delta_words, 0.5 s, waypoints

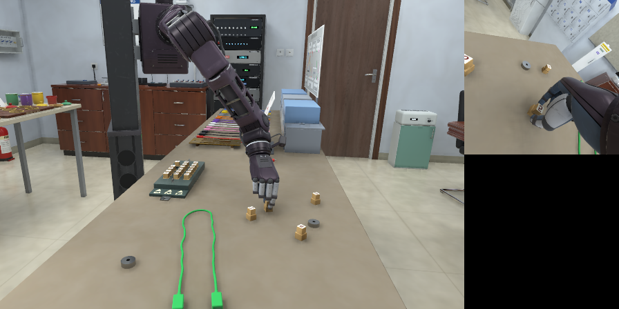R 94 335 734, 0 100 0, 22 0 -98, 11, tips 13 22 104, 12 56 105, 6 36 63, -8 34 56, -18 32 50. Base. Camera 359, 0 28 96, 100 -1 0

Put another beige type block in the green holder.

R right 0 close 11t500506500i501493500m500500500r500500500l500500499 B500500500
